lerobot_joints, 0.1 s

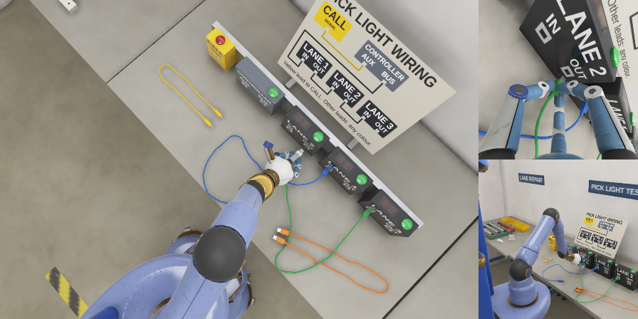R joints -15 46 2 114 27 -34 49, 654 113 62, 79 -2 -61, 27 -89 37, 9, tips 0 -15 146, 7 4 142, -12 9 146. Torso joints 593. Base. Camera 390 88 1143, 11 13 -98, 72 -69 -1
{"j1.pos": -15.2, "j2.pos": 46.5, "j3.pos": 1.7, "j4.pos": 113.8, "j5.pos": 27.2, "j6.pos": -34.3, "j7.pos": 49.0, "grip.pos": 6, "thumb_x.pos": 0.0, "thumb_y.pos": -14.7, "thumb_z.pos": 145.7, "index_x.pos": 6.7, "index_y.pos": 3.6, "index_z.pos": 142.1, "middle_x.pos": -12.2, "middle_y.pos": 9.2, "middle_z.pos": 146.3, "t1.pos": 592.7, "forward.pos": 0.0, "left.pos": 0.0, "turn_left.pos": 0.0}

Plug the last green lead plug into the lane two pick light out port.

{"j1.pos": -15.4, "j2.pos": 47.4, "j3.pos": 1.5, "j4.pos": 112.2, "j5.pos": 28.0, "j6.pos": -34.4, "j7.pos": 48.9, "grip.pos": 0, "thumb_x.pos": 0.0, "thumb_y.pos": -7.3, "thumb_z.pos": 142.2, "index_x.pos": 6.4, "index_y.pos": 4.3, "index_z.pos": 142.8, "middle_x.pos": -5.3, "middle_y.pos": -1.2, "middle_z.pos": 141.1, "t1.pos": 592.7, "forward.pos": 0.0, "left.pos": 0.0, "turn_left.pos": 0.0}
